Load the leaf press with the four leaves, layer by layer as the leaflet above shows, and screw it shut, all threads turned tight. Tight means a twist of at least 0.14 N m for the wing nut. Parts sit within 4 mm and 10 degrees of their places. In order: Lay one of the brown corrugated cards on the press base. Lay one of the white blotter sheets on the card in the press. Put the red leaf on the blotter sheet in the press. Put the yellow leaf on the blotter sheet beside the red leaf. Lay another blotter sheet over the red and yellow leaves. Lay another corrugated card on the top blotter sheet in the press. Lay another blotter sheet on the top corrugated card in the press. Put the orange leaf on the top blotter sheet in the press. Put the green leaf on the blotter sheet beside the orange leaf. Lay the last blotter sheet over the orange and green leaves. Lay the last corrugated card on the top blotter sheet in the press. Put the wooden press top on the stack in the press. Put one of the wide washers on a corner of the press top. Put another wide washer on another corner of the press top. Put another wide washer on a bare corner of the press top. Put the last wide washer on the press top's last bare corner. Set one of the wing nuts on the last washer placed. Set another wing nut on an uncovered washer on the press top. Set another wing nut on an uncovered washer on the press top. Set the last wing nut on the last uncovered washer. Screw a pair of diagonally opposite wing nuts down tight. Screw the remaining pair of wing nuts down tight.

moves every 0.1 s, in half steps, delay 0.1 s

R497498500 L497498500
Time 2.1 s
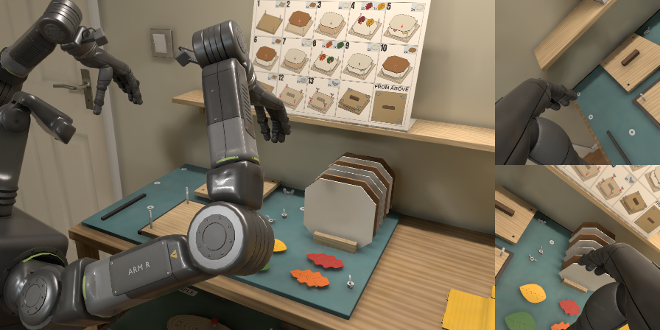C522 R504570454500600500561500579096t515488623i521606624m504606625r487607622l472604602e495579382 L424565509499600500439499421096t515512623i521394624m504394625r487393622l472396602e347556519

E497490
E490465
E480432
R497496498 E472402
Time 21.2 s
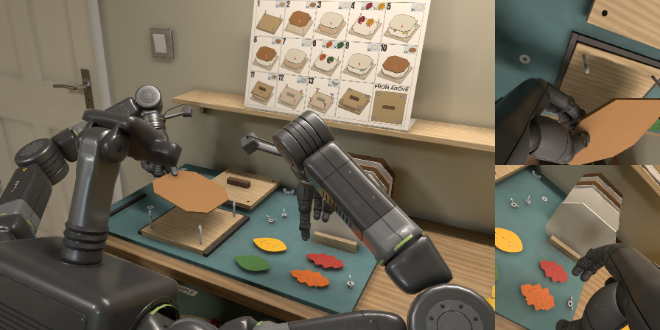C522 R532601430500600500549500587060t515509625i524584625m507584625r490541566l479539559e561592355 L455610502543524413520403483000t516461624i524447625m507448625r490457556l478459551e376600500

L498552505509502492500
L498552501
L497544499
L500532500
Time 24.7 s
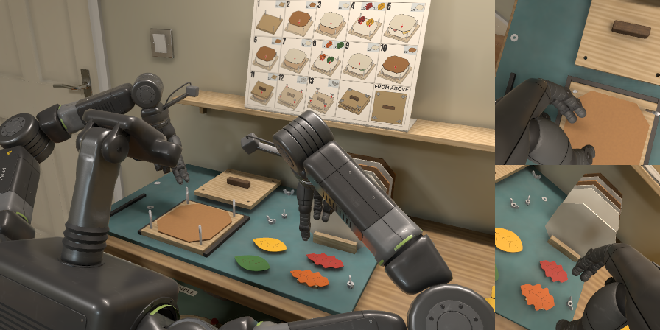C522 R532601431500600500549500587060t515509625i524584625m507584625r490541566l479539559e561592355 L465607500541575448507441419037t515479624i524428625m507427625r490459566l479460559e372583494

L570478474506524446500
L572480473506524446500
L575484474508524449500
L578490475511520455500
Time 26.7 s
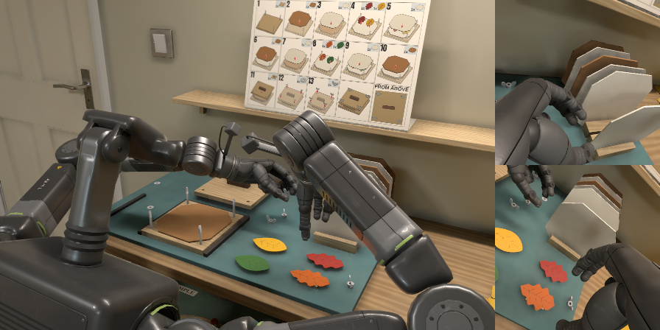C522 R532601430500600500549500587060t515509625i524584625m507584625r490541566l479539559e561592355 L525611484573555459450500413022t515472624i524436626m507435625r490459566l479460559e401597498

L520506486t500497500i500504500m500505500
L520506486i500501500m500501500
L519504485t500497499i500504499m499504499
L521504484t500499500i500501500m500501500
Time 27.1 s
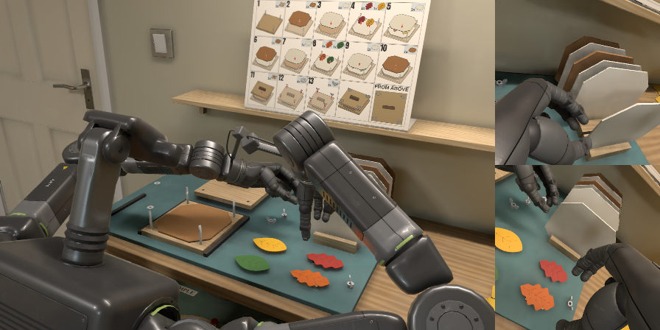C522 R532601430500600500549500587060t515509625i524584625m507584625r490541566l479539559e561592355 L530613481573555459450500413014t515468624i524440625m506439625r490459566l479460559e406597497

L523502485t500497499i500502499m500502499
L521502488t500493498i499504499m500504499r500500498l500500498
L515500489t500500501i500499500m500500501r500501500l500501500
Lm500498501r500500501
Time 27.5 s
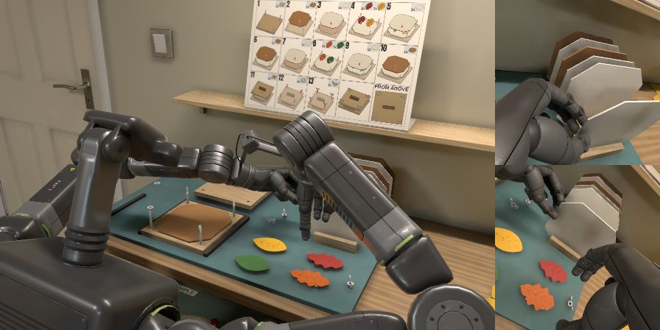C522 R532601430500600500549500587060t515509625i524584625m507584625r490541566l479539559e561592355 L535614479573555459450500413006t515463623i523443625m506442625r490460565l479461558e411598496

Lr500500501l500500501
L497498499t500501500m500499500
hold
Lt500496500i500502500m500503500
R501506506t500504500i500498500m500497500r500500499l500500499 Lt500495500i500504500m500505500
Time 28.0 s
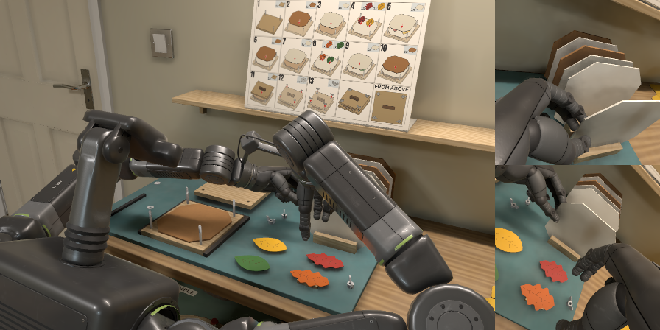C522 R532601430500600500549500587060t515509625i524584625m507584625r490541566l479539559e561592355 L535614478573555459450500413010t515466624i524440625m506440625r490460566l479461559e411598496

R506518515t500501500i500499500m500499500l499500500 Lt500495500i500504500m500505500
R513538532 Lt500495500i500505500m500506500
R520556544l500500501 Lt500495500i500505500m500506500
R526568554r500500501 Lt500497500i500505500m500501500
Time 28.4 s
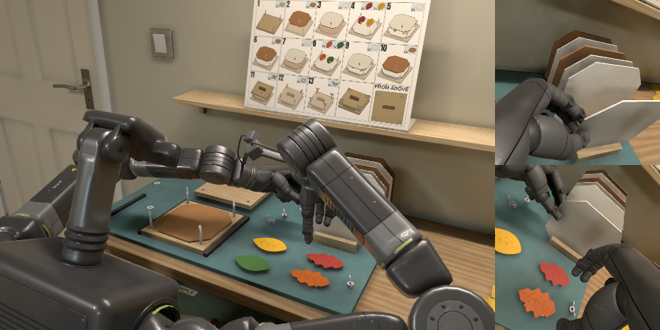C522 R535608437500600499549500587057t515511625i523583625m507583625r490540566l478539559e562595357 L535614478573555459450500413000t515461625i524446626m507446626r490460566l479461559e411598496

R528574558e508524514 L497496499t500494498i499501499m499503498
R525572557e506520519 L492492502t501486495i498504498m499506496r500500498l500500498
R522562552e506518519 L485486506t502480491i498507496m499510494r500500497l501500497
R516544537 L468476513t502480491i498509496m499511494r500500497
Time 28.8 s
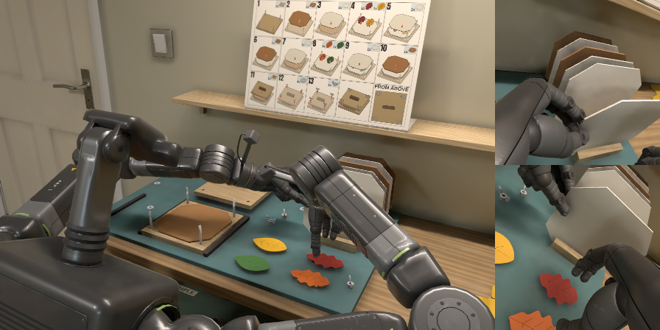C522 R541623448500600499549501587058t515510625i523583625m507583625r490540566l479539560e563599360 L534613479573555459450500413000t515458624i523446625m506446625r490460564l479461558e410597496

R508526523 L454468521r500500497l501499497
R501512511 L436466534r500500497e440486511
L422468541r500500497l500500498e426490512
L410472548498500501500r500500497l500500498e412496511
